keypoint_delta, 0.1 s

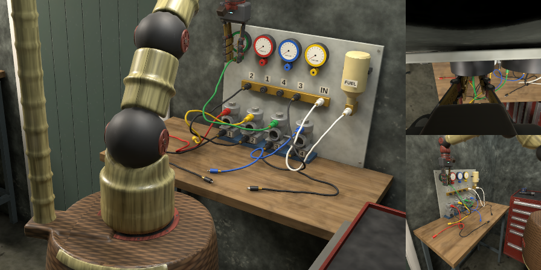R 119 442 1709, 4 100 6, 85 0 -53, 26. Base. Camera 746, 1 39 92, 100 -3 0

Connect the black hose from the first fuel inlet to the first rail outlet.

R499496498499500499499500499 B500500500
